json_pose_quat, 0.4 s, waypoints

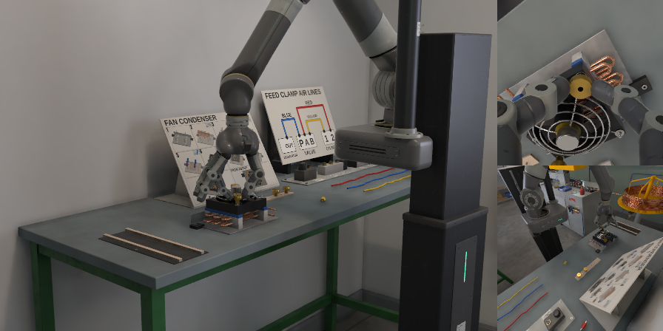R 293 385 105, 0 0 -100, 48 88 0, 20, tips 0 -22 176, 30 103 173, 0 21 178, -30 103 172. Base. Camera -866 1416 466, 72 -67 -18, -68 -73 0
{"arm": {"position": [0.293, 0.385, 0.105], "rotation": [0.001, -0.249, -0.969, 0.001], "gripper": 0.020, "thumb": [0.000, -0.022, 0.176], "index": [0.030, 0.103, 0.173], "middle": [0.000, 0.021, 0.178], "ring": [-0.030, 0.103, 0.172]}, "base": [0.000, 0.000, 0.000]}

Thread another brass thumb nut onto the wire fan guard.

{"arm": {"position": [0.294, 0.385, 0.105], "rotation": [0.002, -0.623, -0.782, 0.001], "gripper": 0.005, "thumb": [0.000, -0.019, 0.175], "index": [0.030, 0.104, 0.172], "middle": [0.000, 0.016, 0.176]}}
